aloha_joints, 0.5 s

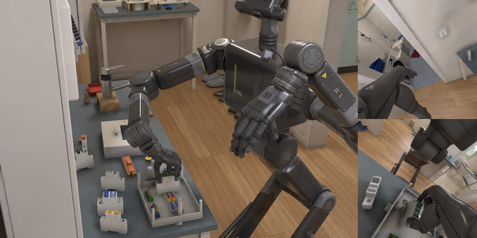R joints 74 16 -88 78 110 -92 -104, 373 -22 67, 1 0 -100, -97 25 -1, 26, tips 16 17 124, 16 72 124, 6 45 63, -10 43 56, -22 42 51. L joints 96 75 -46 98 83 -103 19, 406 444 448, 0 0 -100, -100 0 0, 96, tips 15 12 123, 21 -106 124, 4 -106 125, -13 -107 122, -28 -104 102. Torso joints 317. Base. Camera 1054 1177 991, -46 -77 -45, -86 51 1
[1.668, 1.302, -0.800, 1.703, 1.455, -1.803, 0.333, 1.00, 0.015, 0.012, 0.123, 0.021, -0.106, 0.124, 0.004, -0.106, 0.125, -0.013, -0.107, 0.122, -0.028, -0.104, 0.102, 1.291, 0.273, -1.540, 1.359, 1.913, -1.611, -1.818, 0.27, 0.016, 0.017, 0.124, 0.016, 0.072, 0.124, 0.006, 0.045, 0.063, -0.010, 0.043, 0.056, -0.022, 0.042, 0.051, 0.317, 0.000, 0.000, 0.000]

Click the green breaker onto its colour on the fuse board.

[1.671, 1.301, -0.799, 1.702, 1.455, -1.806, 0.333, 1.00, 0.015, 0.012, 0.123, 0.021, -0.106, 0.124, 0.004, -0.106, 0.125, -0.013, -0.107, 0.122, -0.028, -0.104, 0.102, 1.300, 0.283, -1.530, 1.384, 1.915, -1.621, -1.795, 0.12, 0.016, 0.036, 0.121, 0.017, 0.056, 0.121, 0.006, 0.045, 0.063, -0.010, 0.043, 0.056, -0.021, 0.041, 0.051, 0.316, 0.000, 0.000, 0.001]
